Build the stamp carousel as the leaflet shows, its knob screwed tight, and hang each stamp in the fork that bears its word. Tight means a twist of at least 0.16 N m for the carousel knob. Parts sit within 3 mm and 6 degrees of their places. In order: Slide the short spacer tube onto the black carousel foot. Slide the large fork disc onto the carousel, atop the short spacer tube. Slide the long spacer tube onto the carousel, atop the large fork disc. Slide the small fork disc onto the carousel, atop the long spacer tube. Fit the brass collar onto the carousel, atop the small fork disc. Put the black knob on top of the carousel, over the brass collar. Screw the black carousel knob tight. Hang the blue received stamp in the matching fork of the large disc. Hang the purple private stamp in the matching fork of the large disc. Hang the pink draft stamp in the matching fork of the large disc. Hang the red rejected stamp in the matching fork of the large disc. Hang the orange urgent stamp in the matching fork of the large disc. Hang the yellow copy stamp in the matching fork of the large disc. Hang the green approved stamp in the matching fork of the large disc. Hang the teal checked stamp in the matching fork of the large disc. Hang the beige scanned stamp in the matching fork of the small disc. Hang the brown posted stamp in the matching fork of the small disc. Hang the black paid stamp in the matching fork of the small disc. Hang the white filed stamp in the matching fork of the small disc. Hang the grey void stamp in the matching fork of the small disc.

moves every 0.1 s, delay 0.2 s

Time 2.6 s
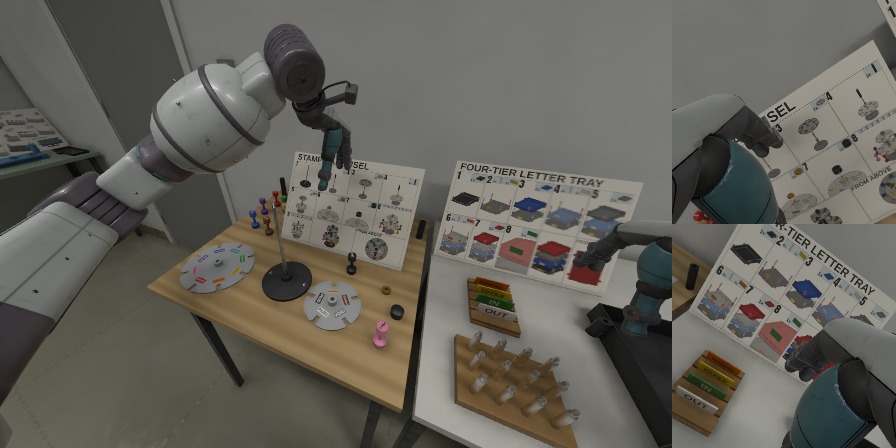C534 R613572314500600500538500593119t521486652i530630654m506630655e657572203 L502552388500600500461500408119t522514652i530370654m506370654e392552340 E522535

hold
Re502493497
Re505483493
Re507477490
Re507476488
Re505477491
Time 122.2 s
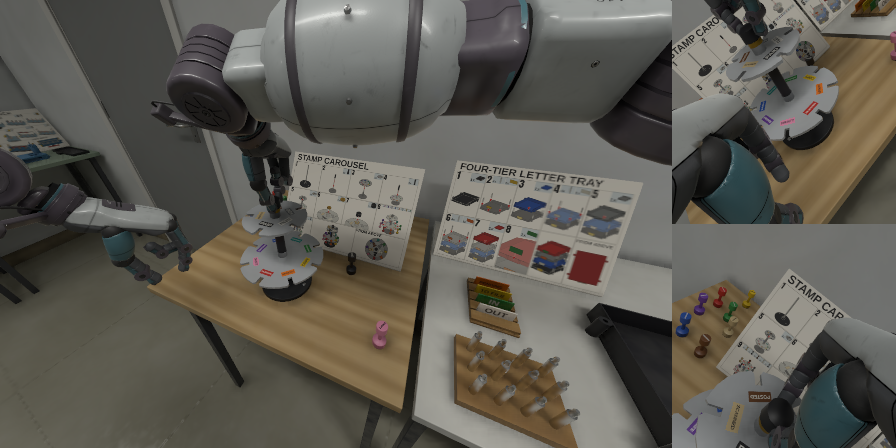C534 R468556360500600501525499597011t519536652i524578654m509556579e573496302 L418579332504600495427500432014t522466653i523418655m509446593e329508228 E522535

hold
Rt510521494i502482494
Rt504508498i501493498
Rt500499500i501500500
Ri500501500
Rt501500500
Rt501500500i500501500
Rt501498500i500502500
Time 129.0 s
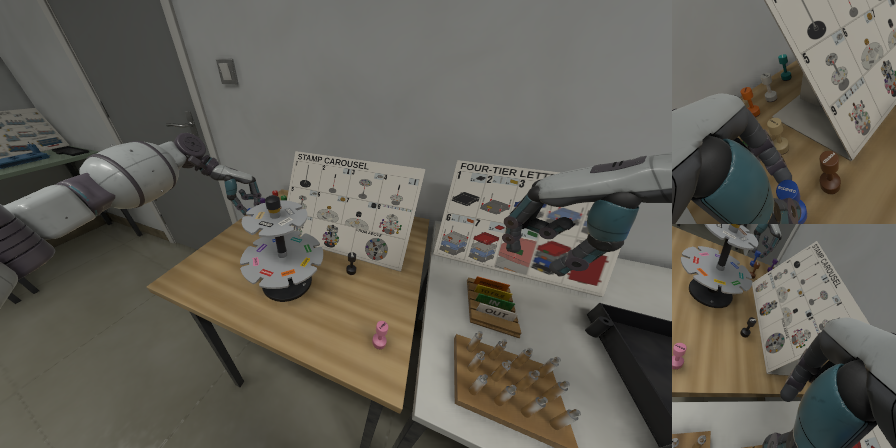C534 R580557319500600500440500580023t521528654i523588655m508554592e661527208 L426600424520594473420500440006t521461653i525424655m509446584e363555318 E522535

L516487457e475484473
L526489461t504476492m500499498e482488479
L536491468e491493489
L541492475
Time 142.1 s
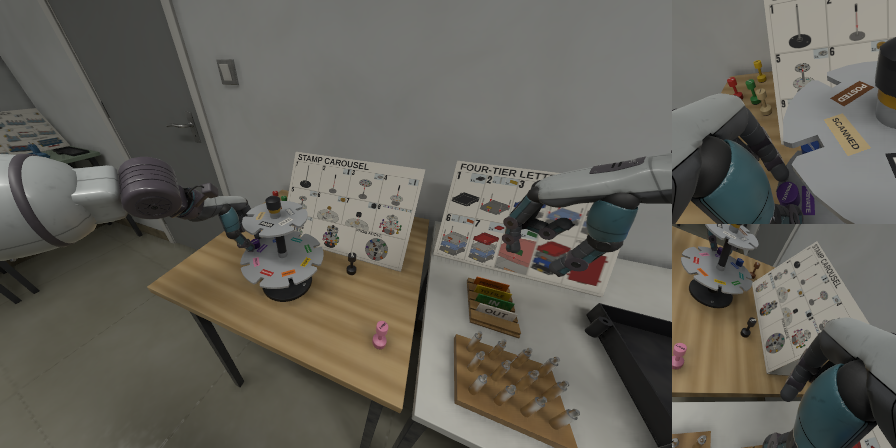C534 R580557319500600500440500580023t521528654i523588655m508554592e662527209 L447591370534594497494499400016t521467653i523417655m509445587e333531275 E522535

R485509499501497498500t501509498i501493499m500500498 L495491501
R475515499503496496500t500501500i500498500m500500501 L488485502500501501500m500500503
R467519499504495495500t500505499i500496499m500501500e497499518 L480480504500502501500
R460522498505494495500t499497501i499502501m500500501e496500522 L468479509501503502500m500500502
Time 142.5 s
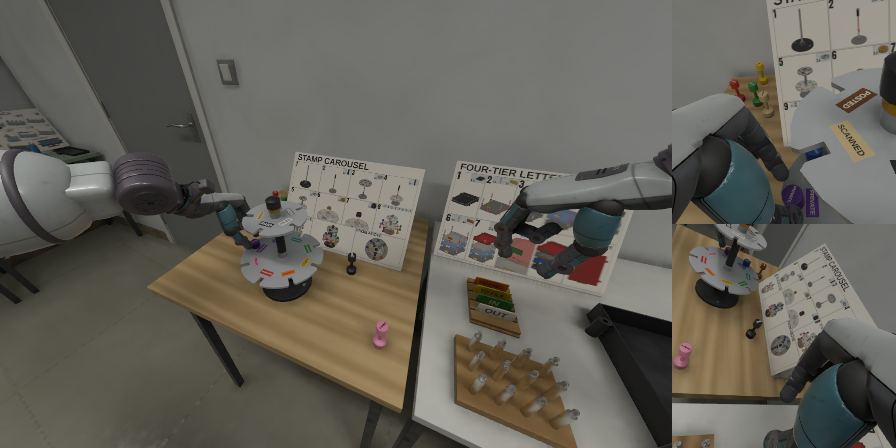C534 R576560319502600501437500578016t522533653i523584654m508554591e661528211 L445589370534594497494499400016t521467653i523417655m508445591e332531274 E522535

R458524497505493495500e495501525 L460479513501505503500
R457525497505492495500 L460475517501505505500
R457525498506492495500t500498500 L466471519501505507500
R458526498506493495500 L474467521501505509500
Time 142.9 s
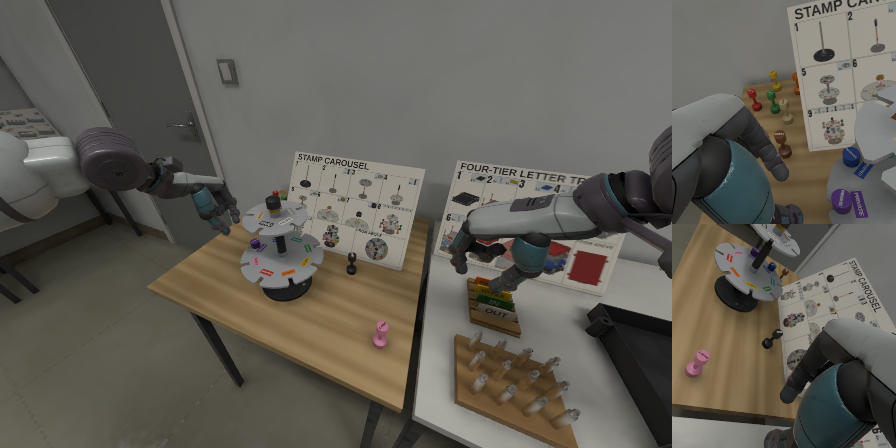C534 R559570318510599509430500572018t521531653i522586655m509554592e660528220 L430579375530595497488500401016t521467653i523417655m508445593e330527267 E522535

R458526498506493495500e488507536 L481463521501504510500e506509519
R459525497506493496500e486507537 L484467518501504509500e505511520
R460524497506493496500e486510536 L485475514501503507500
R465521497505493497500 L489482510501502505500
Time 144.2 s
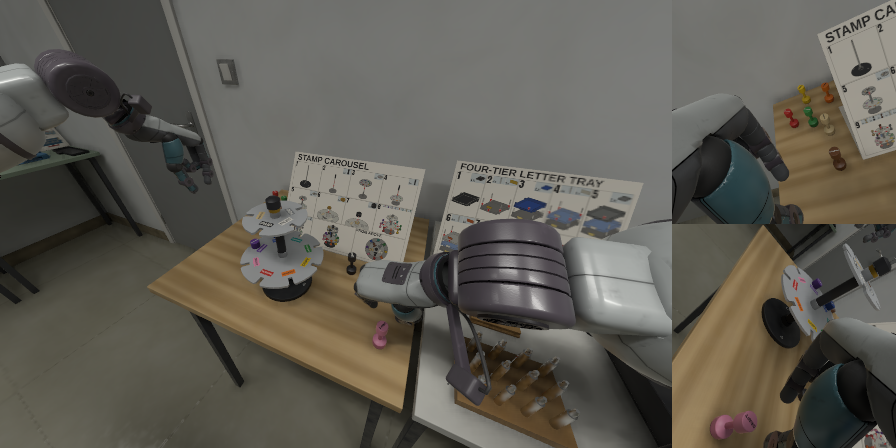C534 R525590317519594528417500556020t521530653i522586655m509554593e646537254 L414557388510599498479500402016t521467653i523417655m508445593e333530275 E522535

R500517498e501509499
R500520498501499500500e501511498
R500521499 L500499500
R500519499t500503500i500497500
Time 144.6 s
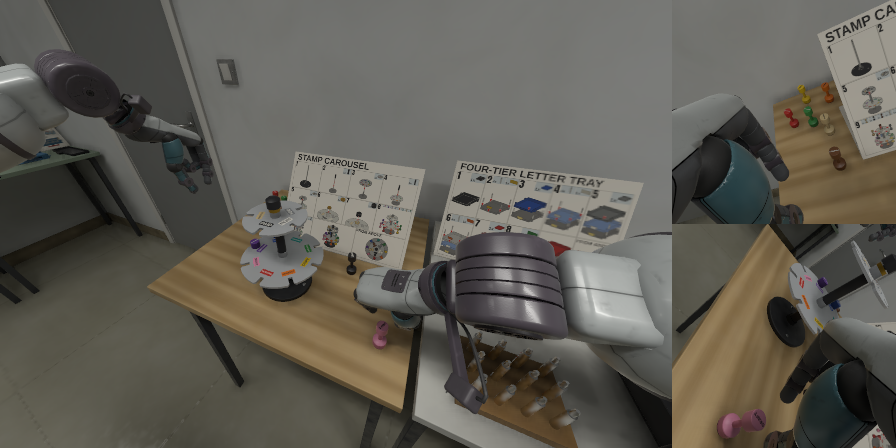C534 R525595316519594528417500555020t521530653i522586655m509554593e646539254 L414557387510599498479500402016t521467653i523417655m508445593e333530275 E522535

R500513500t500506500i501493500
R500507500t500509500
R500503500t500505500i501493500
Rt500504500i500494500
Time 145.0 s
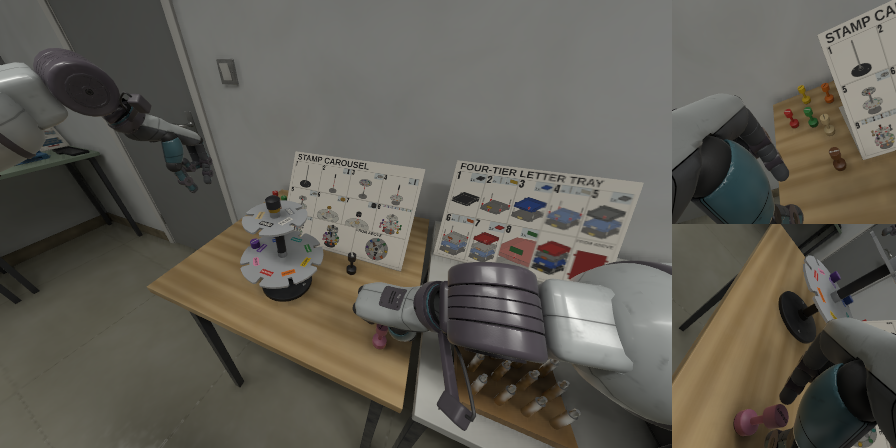C534 R525603316519594529416500555016t521533653i523583655m509554593e646545253 L414557387510599498479500402016t521467653i523417655m508445593e333530275 E522535

Rt501503499i501495499
Rt501514496i502486496m500500497
Rt503523492i504478492m500499496
Rm500500496
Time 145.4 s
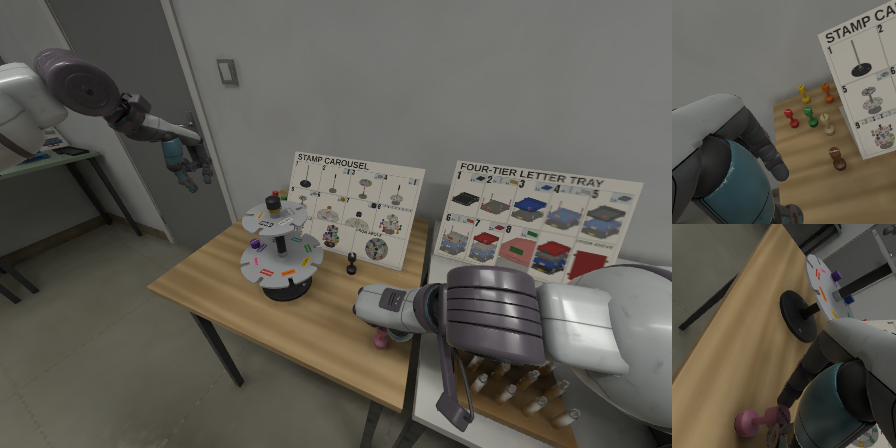C534 R525603316519594529416500555009t521537654i523578656m509554593e647545253 L414557387510599498479500402016t521467653i523417655m508445593e333530275 E522535

R500499500t502523493i504477492m500500496
R499495500m500500496
R496488501t502517495i502483494m500500496
R488479503500501500500t502509498i501490497m500500496
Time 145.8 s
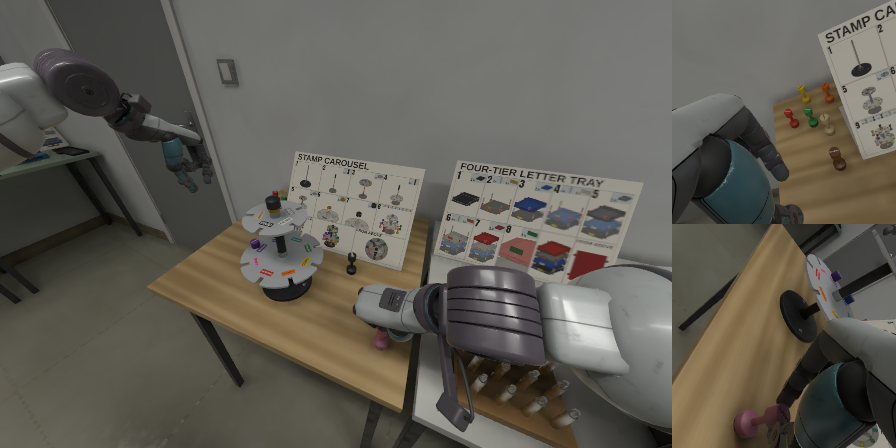C534 R525603316519594529416500555006t521539653i524577655m509554588e647545253 L414557387510599498479500402016t521467653i523417655m508445593e333530275 E522535

R480472504m500500496e486479524
R472466505499502500500m500500496
R466462507499503500500i501490497m500501497
R463461508500504500500
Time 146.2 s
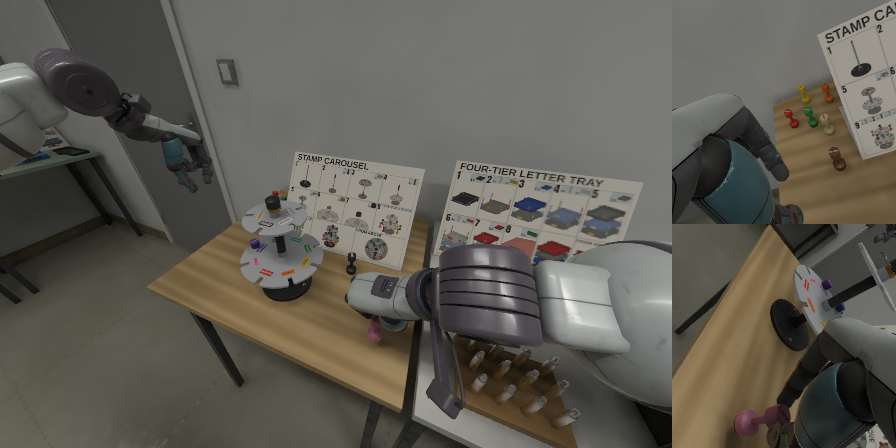C534 R520595317519594529417499555007t521539653i524577655m509554582e643540259 L414557387510599498479500402016t521467653i523417655m508445593e333530275 E522535

R462461508500504500500m500502499e465469538
R463461508500503500500m500501499e463467534
R464460508501503500500e462468530 L500500500
R465460509501503500500e463468526
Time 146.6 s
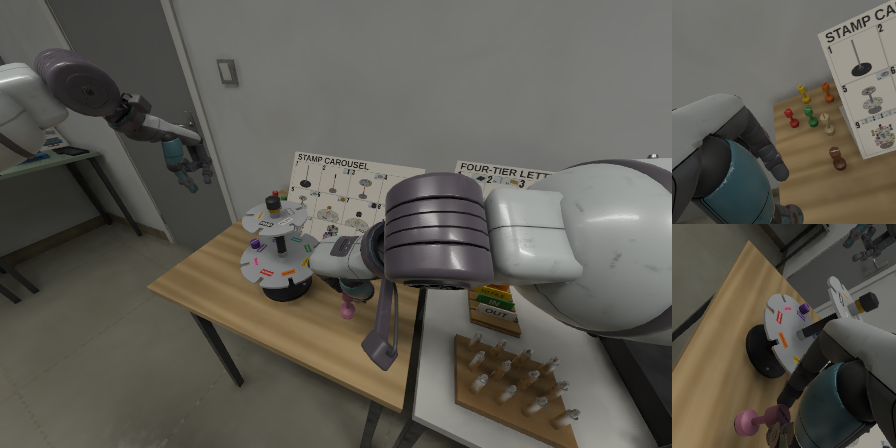C534 R505579320520594527420500560008t521538653i523577655m509555579e629528276 L414557387510599498479500402016t521467653i523417655m508445593e333530275 E522535

R465459510501503500500
R464461511500504500500
R463463512500504500500
R460468513501503500500e457473518
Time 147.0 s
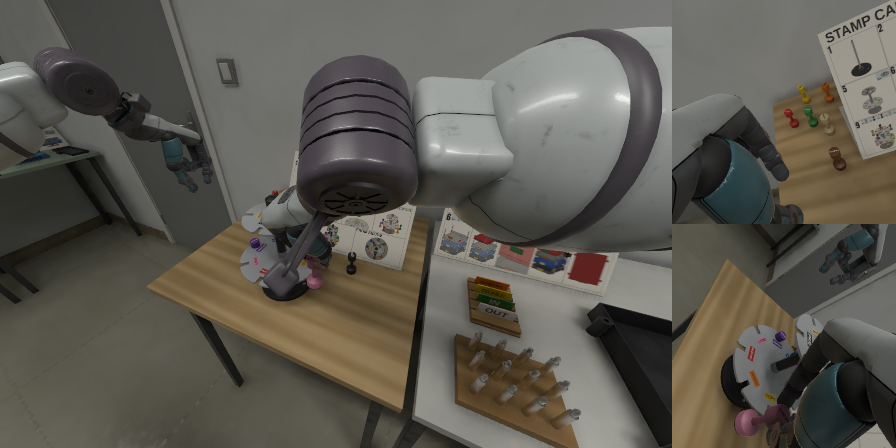C534 R489560324522594527423500563008t521538653i523577655m509556579e613513287 L414557387510599498479500402016t521467653i523417655m508445593e333530275 E522535

R456474515501503501500e454475517
R453482516501504501500t502511497i502489497
R451490517500504500500
R450499518501503500500t502514496i502487496e448489515
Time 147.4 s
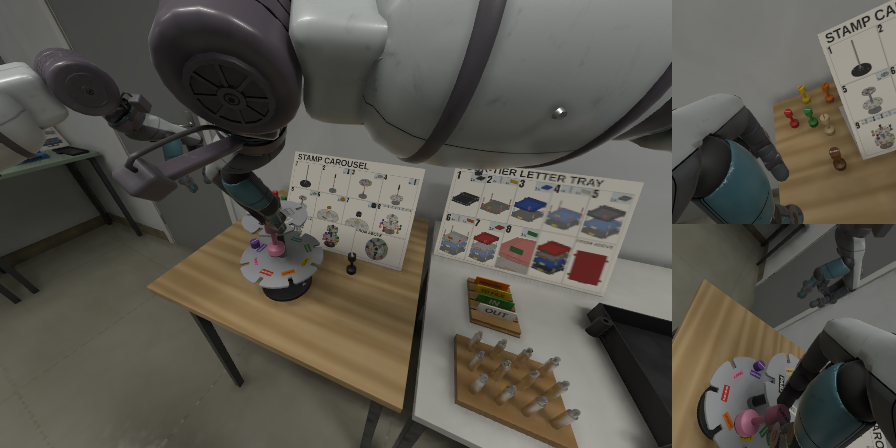C534 R471547330523594525426500568008t521538653i523577655m509556579e594502296 L414557388510599498479500402016t521467653i523417655m508445593e333530275 E522535

R450508517501503500500t502516495i502484495e449474506
R453518517501503501500t502518494i503482494e450464498
R458525516501504501500t502520494i503479493e453480501
R466535515501504501500t503523493i504477492e462510510
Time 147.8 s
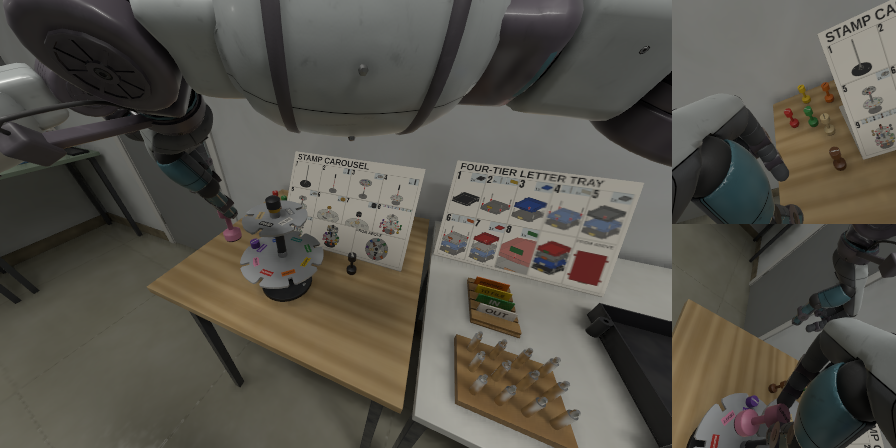C534 R450546337525594523430501572007t522539653i523577655m509556579e570495302 L414557388510599498479500402016t521467653i523417655m508445593e333530275 E522535

R474544515501503501500e471531516
R485551514501503501500e481533514
R494553511501503501500t502522493e489534512
R502550507501503501500t502521493i503478492e499549514
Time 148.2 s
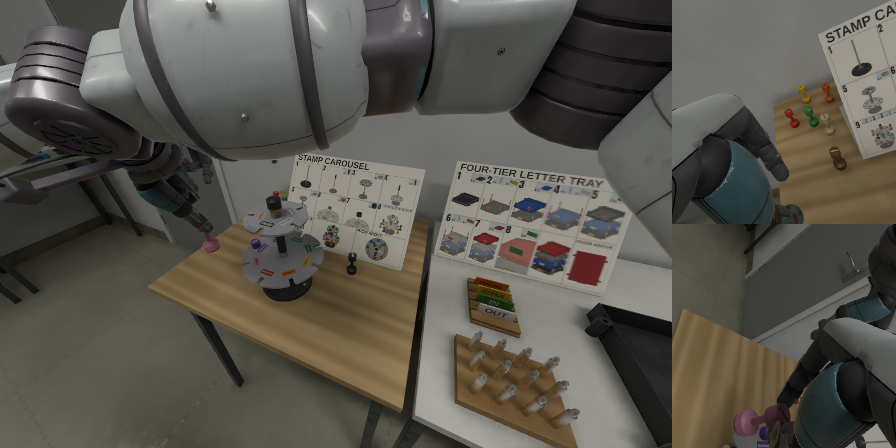C534 R434560343527594522435501576007t521540653i524577655m509556579e552495305 L414557388510599498479500402016t521467653i523417655m508445593e333530275 E522535

R507545506501502501500e507557513 Le500497499
R511537506501502500500t503520494i503479493e510550509
R512527506t503517495i503482494e512539505
R509515504t502510497i502488496e511523502
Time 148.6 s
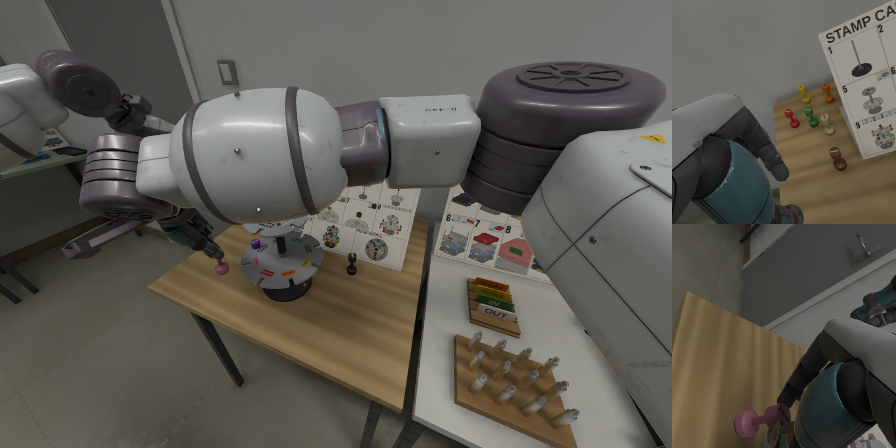C534 R433581347527594521439500579007t521540653i523577655m509556579e551515311 L414557388510599498479500402016t521467653i523417655m508445593e333530275 E522535

R506507502t501508498i501490497e505511501
Re503503500
R501500500t502511497i502489497
Rt502512497
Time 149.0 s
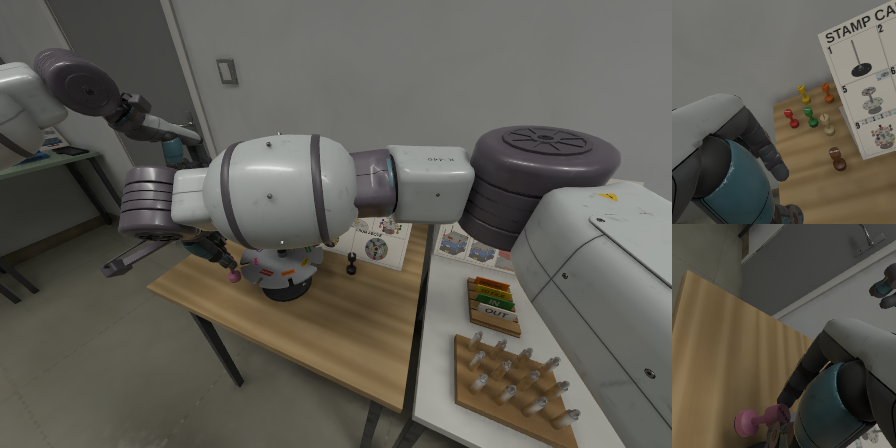C534 R437588349527594521440500580008t521539653i523577655m509556579e554525312 L414557387510599498479500402016t521467653i523417655m508445593e333530275 E522535

Ri502488497
hold
R504500501
R508501502
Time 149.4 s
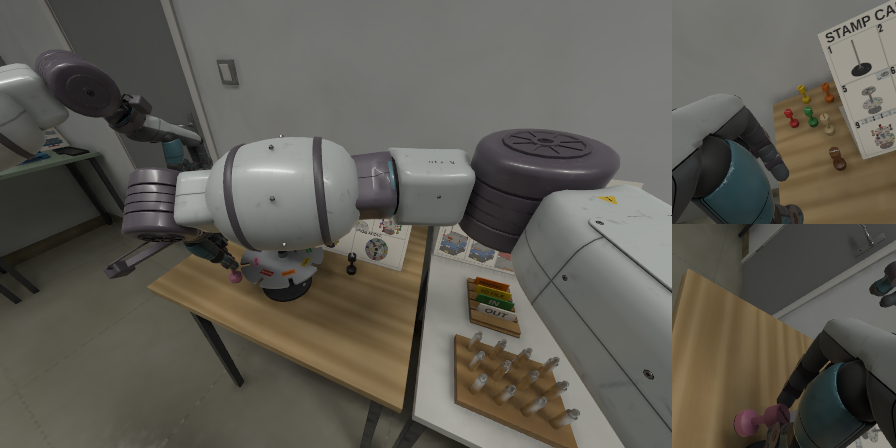C534 R438589349528594521439500580008t522539653i524577655m509556579e555526312 L414558388510599498479500402016t521467653i523417655m508445593e333530275 E522535

R511501503
R512501503
R511501503t501511497i501489497
R510501504e512509499
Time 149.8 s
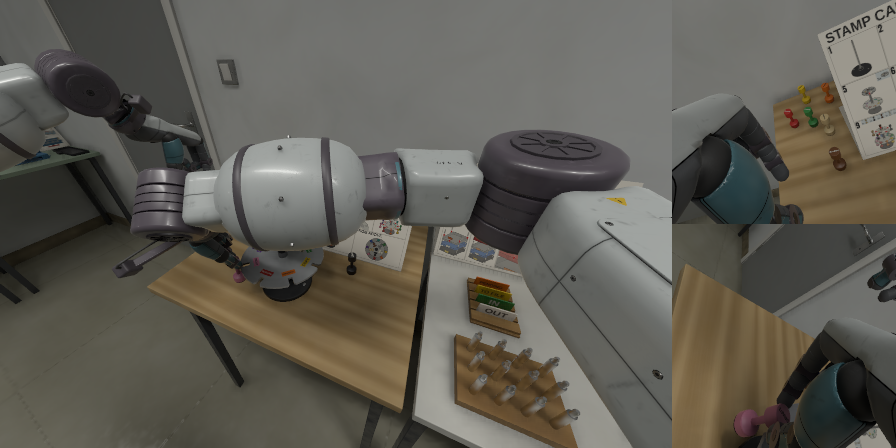C534 R441589350528594521439500580008t522539653i524577655m509556579e557526312 L414557388510599498479500402016t521467653i523417655m508445593e333530275 E522535

R509501504e509517500
R508502503e507517500
R505503502e503511500
R502502501t501508498i501492498e500504500
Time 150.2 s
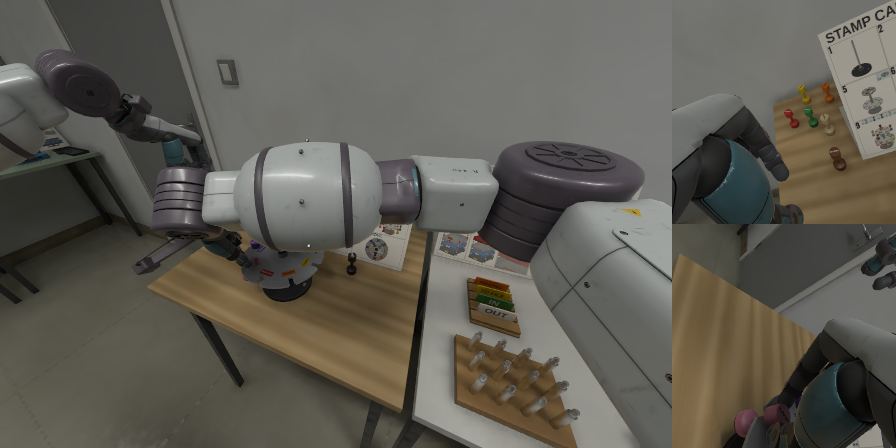C534 R445589351527594521439500580008t521539653i523577655m509556579e562530311 L414557388510599498479500402016t521467653i523417655m508445593e333530275 E522535

R500503500t500503499i500497499
Rt500499500i500501500
hold
Rt500499500
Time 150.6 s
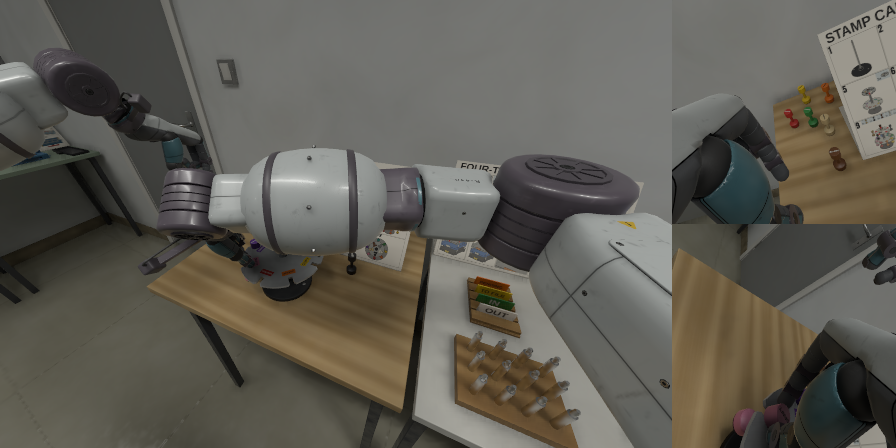C534 R446590352527594521439500580008t521538653i523578655m509556579e563533311 L414557388510599498479500402016t521467653i523417655m508445593e333530275 E522535

Rt500499500i500501500
Rt500497500i499503500
Rt500495500i499505500m500499503
Rt500497500m500500505
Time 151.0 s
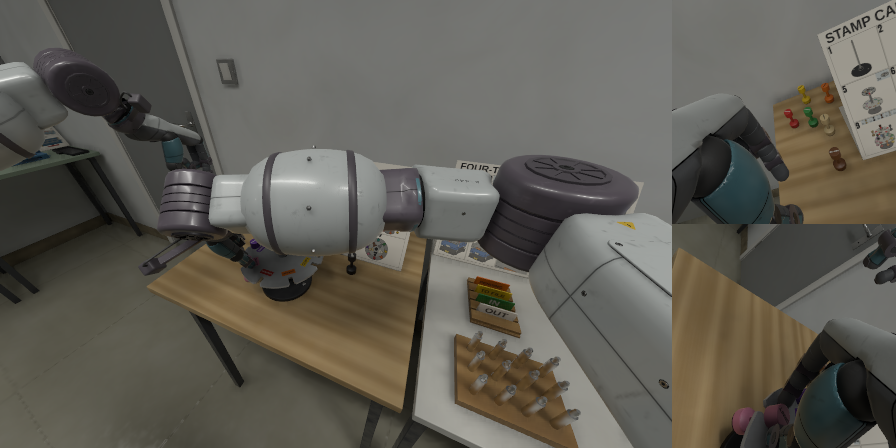C534 R446591352527594521439500580011t521537653i523579655m509556579e563533311 L414557388510599498479500402016t521467653i523417655m508445593e333530275 E522535

Ri500501499m500499510
hold
Rm500502505
Rm500500503
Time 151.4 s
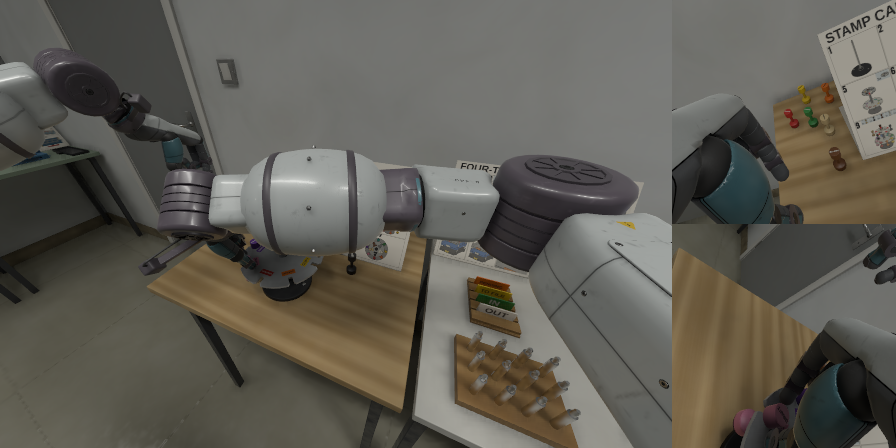C534 R446591352528594521439500580016t521533653i523584655m509555584e563533311 L414557388510599498479500402016t521467653i523417655m508445593e333530275 E522535

Rm500500503
hold
R500499500m500500502 L500501501500501500500t500503500i499497500
R499495499 L502503508500503501500
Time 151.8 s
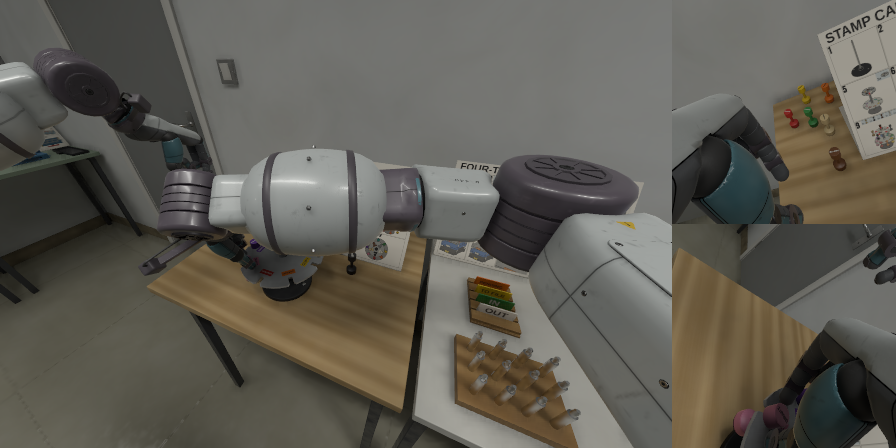C534 R446591352528594521439500580016t521533653i523583654m509555591e563533311 L414557388510599498479500402016t521467653i523417655m508445593e333530275 E522535

R498491496500499500500 L505507517501506502500
R500487487500498499500 L509512529501510504500
R505484476501498499500 L512515537502514506500
R514486465501496500500e517489496 L514518542503516507500
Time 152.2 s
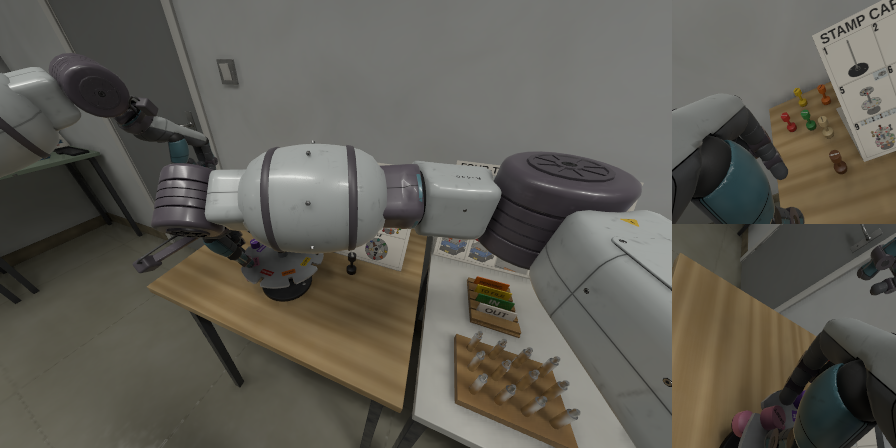C534 R446588350527594522439500579016t521533653i523583654m509555593e563532311 L415559393508600498472500404020t521470653i522414655m508445593e334531278 E522535

R524491457501495500500e528490493 L515518544504516507500e523517541
R534495458500496500500e537495490 L515518545504517506500e524515539
R542497465499497501500e545498487 L514518545505517506500e526515536
R549500475498498501500e552502482 L514520545505517507500e528515537
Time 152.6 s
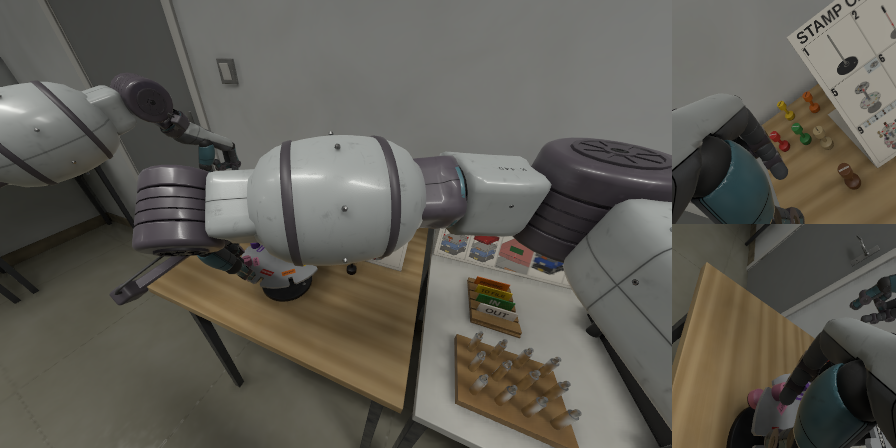C534 R453583335526593526434498575016t521533653i523583654m509555593e571528309 L421567411498600501450500413020t521470653i522414655m508445593e343539296 E522535

R553500483498499501500e555504478 L514519545506517506500
R555500489497500501500e559504473 L514518544506517505500
R556500493497501502500e559506468 L513519544506517505500
R557500497497502502500e558507464 L513518544507517505500
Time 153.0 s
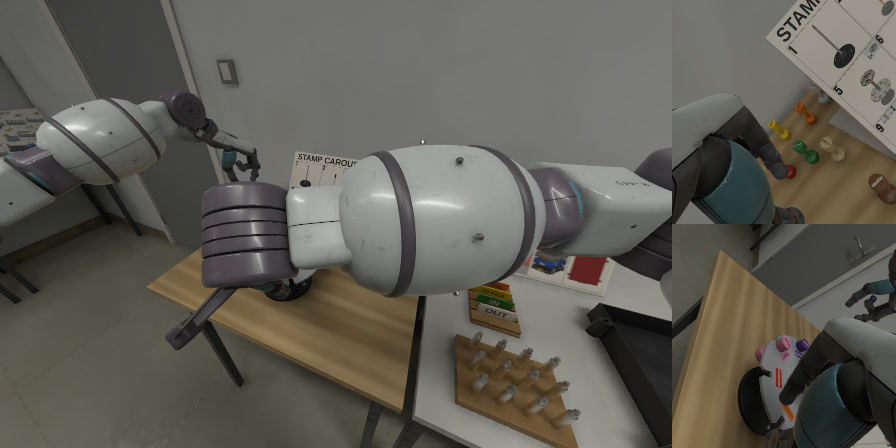C534 R474582325523594525432497573016t521533653i523583654m509555593e593528302 L427575431491599509429500429020t521470653i522414655m508445593e355545312 E522535

R557500499496502502500e556507460 L513519544507517505500
R556499500496502502500e555506456 L512518544508517504500
R556499500497502502500e550505453 L512518543508516504500
R556500499497502502500e549505449 L510516537507513503500
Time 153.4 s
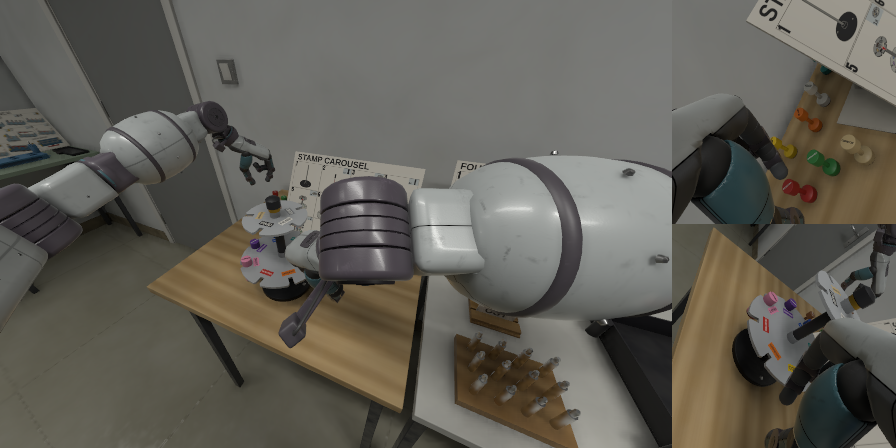C534 R499582323521596521434498575016t521533653i523583654m509555593e618531286 L433583451488597520413500450020t521470653i522414655m508445593e370551326 E522535

R556499499497502503500e544503446 L508512530506511502500
R556498498497502503500e540504444 L505508521504508502500
R556498498497502502500e537503443 L503504514503505502500
R556498497497501502500e532503442 L501501507
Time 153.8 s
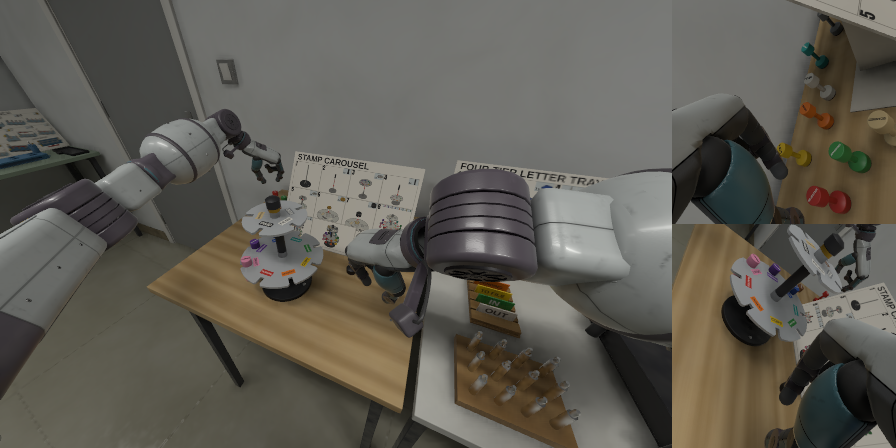C534 R523582323517597517436498577016t521533653i523583654m509555593e639534264 L437590466490595530405500468020t521470653i522414655m508445593e387554337 E522535

R556498496497501503500e527502441 L500501502501500500500
R555497495497501503500e523501442
R555498495498501502500e519502444
R555498496498501502500e514502448
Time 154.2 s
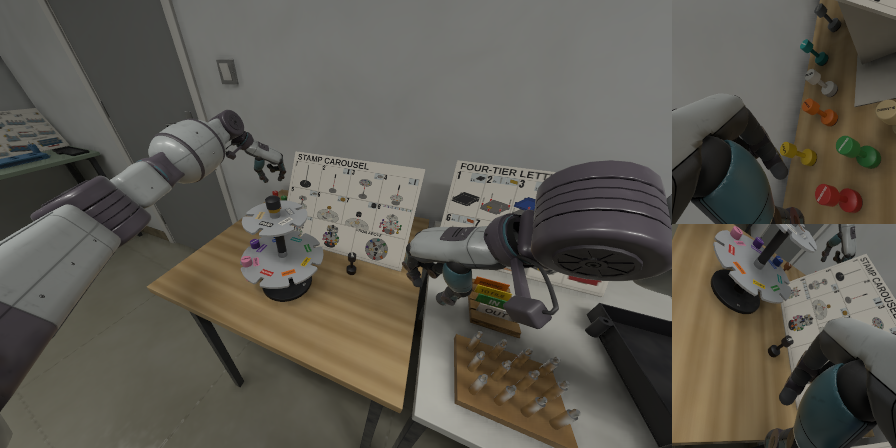C534 R548581321513598512437499578016t521533653i523583654m509555593e654535238 L438591469490594533404500471020t521470653i522414655m508445593e392553340 E522535

R553499497497501502500e512502452
R546499498497501502500e507500463
R536499499498501502500
R525499499
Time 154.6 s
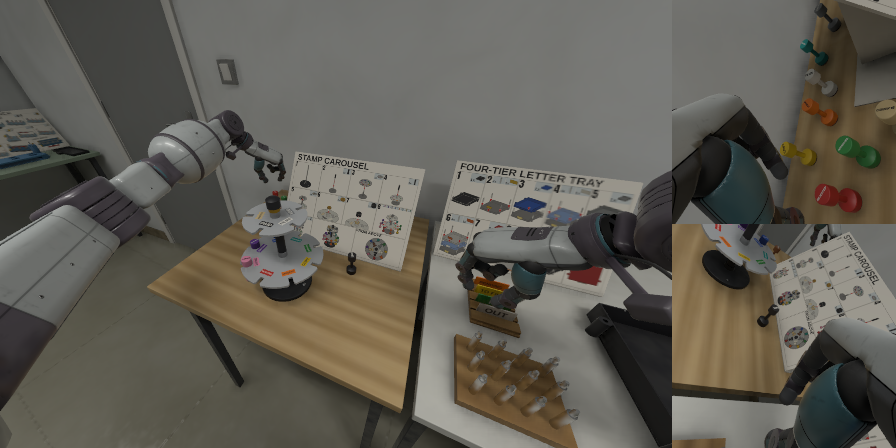C534 R571580319510599509438499578016t521533653i523583654m509555593e661536215 L438591469490594533404500471020t521470653i522414655m508445593e392553340 E522535

R517499499499501500500
R509499500
hold
hold
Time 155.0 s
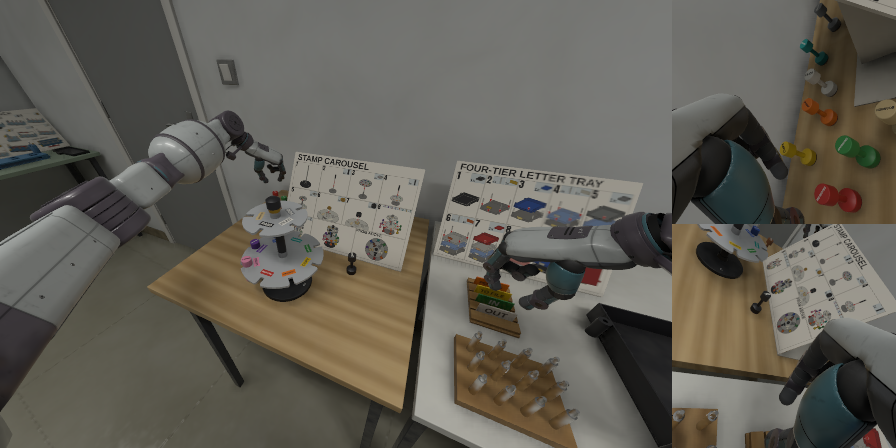C534 R581580319508599507439499579016t521533653i523583654m509555593e662537206 L438591469490594533404500471020t521470653i522414655m508445593e392554340 E522535

hold
L501505498
L501511496
L501518495
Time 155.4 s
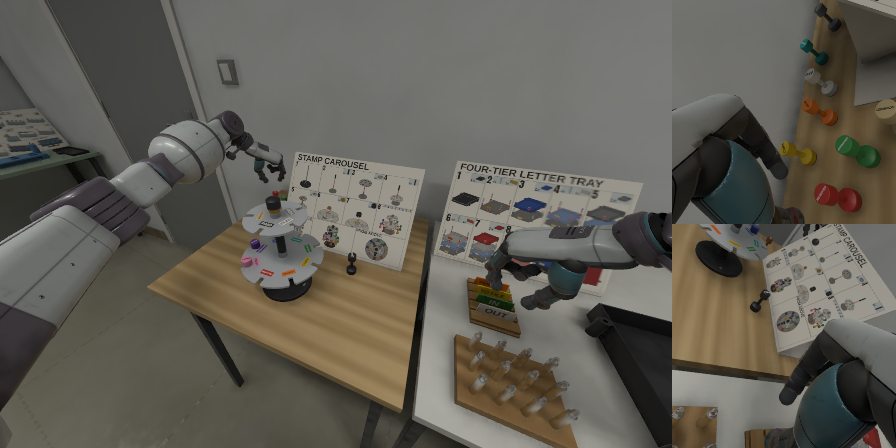C534 R581580319509599507439500579016t521533653i523583654m509555593e662537205 L438591469490594533404500471020t521470653i522414655m508445593e392554339 E522535

L502521495
L502522497
L501519499t500499500i500501500
L500514499t500495500i501505500
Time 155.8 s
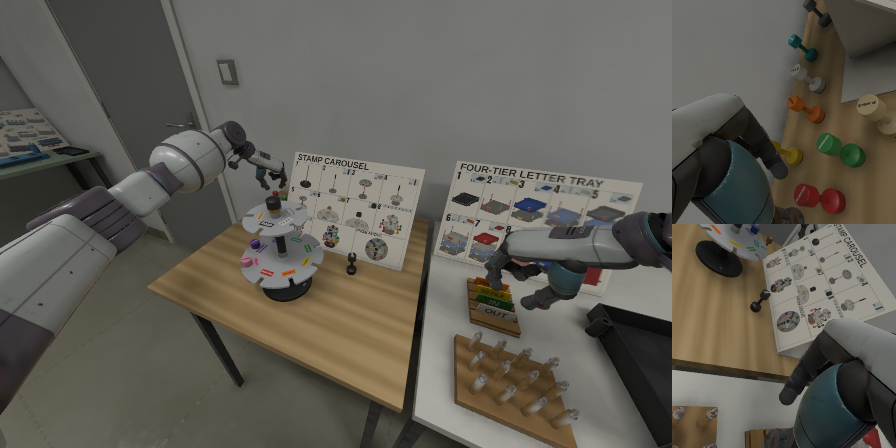C534 R581580319509599507439500579016t521533653i523583654m509555593e662537205 L438599467490594533404500471020t521470653i522414655m508445593e390557338 E522535

L500508500t500492500i501508500
Lt500490500i501510500
L500501500t500496499i500506498m500500499
Lt501488497i502513496m500501496
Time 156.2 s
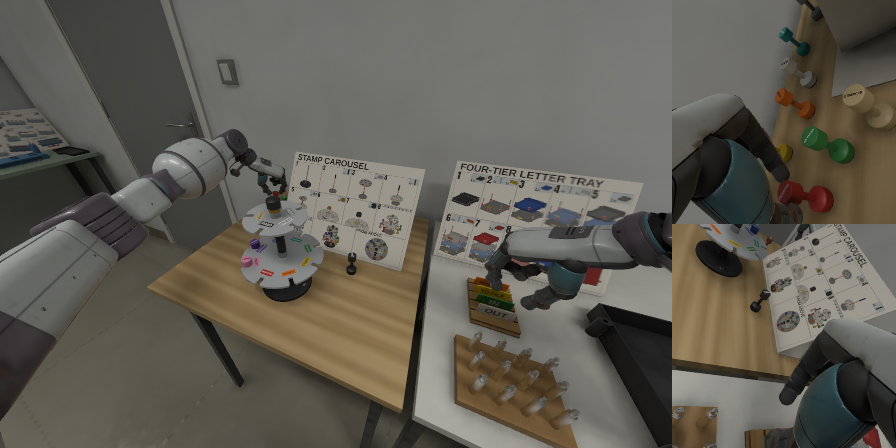C534 R581580319509599507439500579016t521533653i523583654m509555593e662537205 L438604467490594533404500471011t521464653i523420655m508445593e389560337 E522535

Lt503478493i504522492
Lt503476492i504522492m500500496
Lt503475492i504523492m500500496
L500499499m500500496
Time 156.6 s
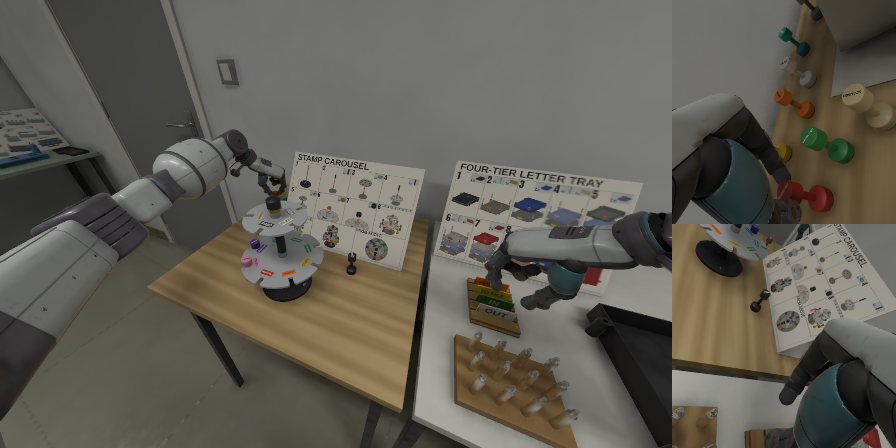C534 R581580319509599507439500579016t521533653i523583654m509555593e662537205 L438605467490594533404500471006t521462653i524424654m508446589e390560337 E522535

L499494499m500500496
L497489497500501500500i503524491m500500496
R500500500 L490482489500503500500
L483478480500504500500m500500496
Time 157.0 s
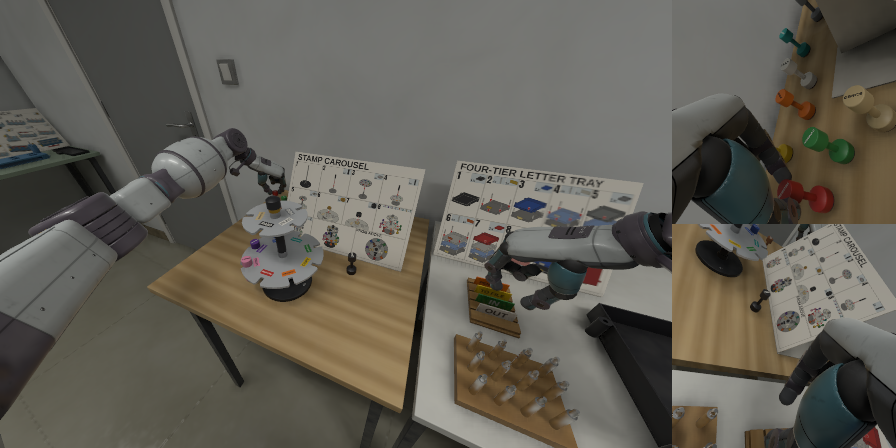C534 R581580319509599507439500579016t521533653i523583654m509555593e662537205 L438603466490594533404500471006t521461652i525423654m509446584e389560337 E522535

L478480467500506500500e462492478
L477485457500509500500
L481491450499510499500m500499498
L487496447499509499500
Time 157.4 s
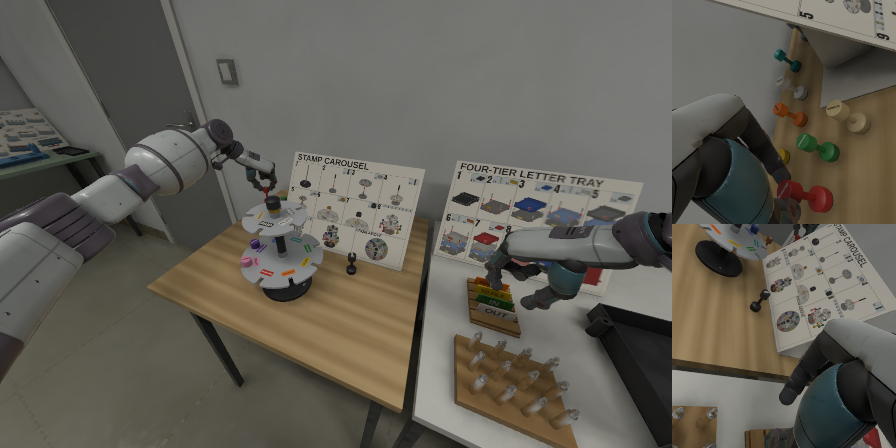C534 R581580319508599507439500579016t521533653i523583654m509555593e662537205 L431595455492594534402499479006t521461653i524423654m509446580e378557331 E522535

L492500445499509500500
L495502445498509500500e463487463
L498503445498509499500e467484465
L499502445498509499500e470483465
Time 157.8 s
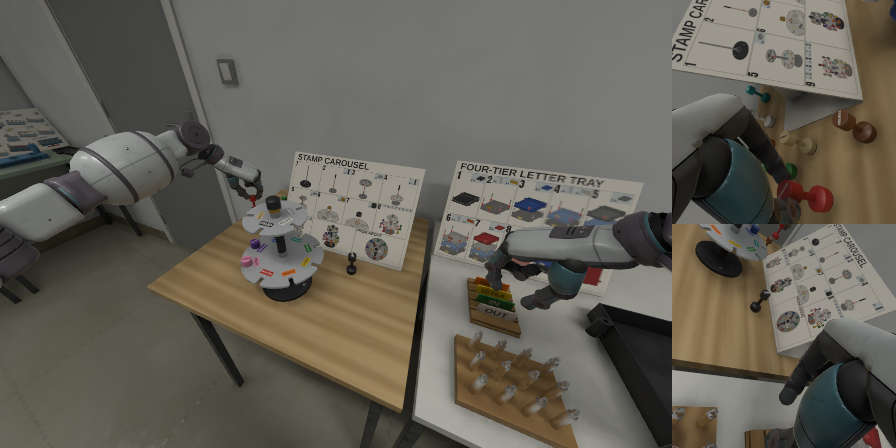C534 R581580319508599507439499579016t521533653i523583654m509555593e662537205 L426593432496593535400499492007t521461653i524423654m509445578e359555315 E522535

L499503445498509499500e472480464
L498502445499509499500
L498500445499509499500
L497498445499509499500
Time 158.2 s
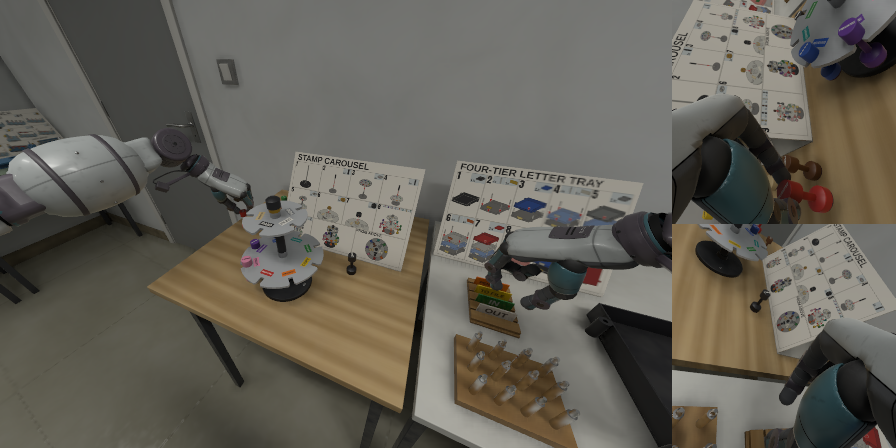C534 R581580319508599507439500579016t521533653i523583654m509555593e662537205 L425594409501594535400499505007t521461653i524423654m509445578e345547299 E522535

L496497445498508499500
L496495445498508500500
L497494445499509500500e487471463
L499493445499509499500
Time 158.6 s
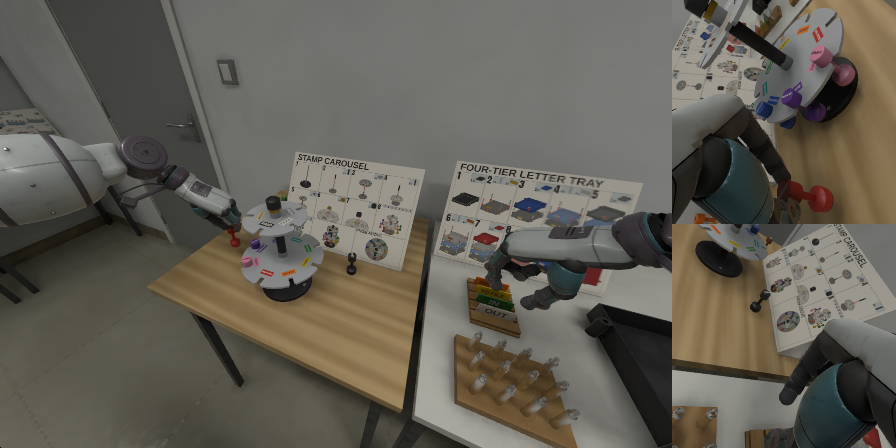C534 R581580319509599507439500579016t521533653i523583654m509555593e662537205 L424593385505594535401500516007t521461653i524423654m509445578e336533283 E522535

L503493446498509499500
L508494447498509499500
L516495450499510499500
L524495452499511500500
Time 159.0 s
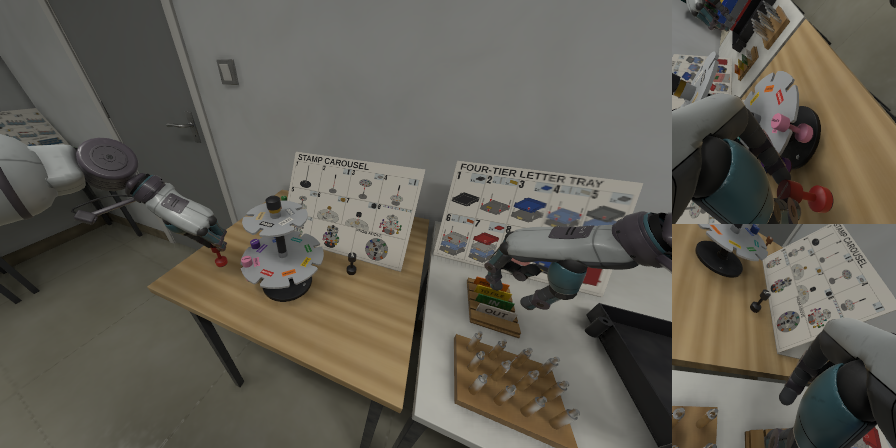C534 R581580319509599507439500579016t521533653i523583654m509555593e662537206 L425590361510594533404499529007t521461653i524423654m509445578e331520267 E522535

L531498456499511500500
L537500462499510500500
L540502470499509500500
L539502477499509499500
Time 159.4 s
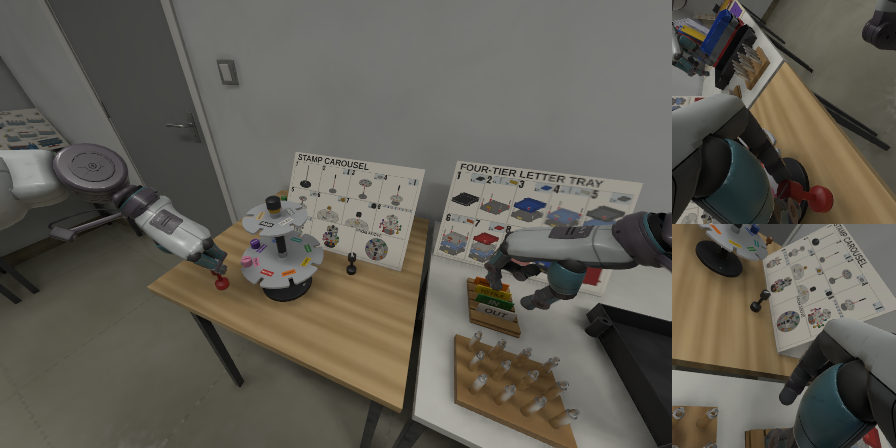C534 R581580319509599507439500579016t521533653i523583654m509555593e662537206 L436588341514594532410499543007t521461653i524423654m509445578e330515259 E522535

L534502486499507499500
L527502494499505499500
L517502500
L508501503
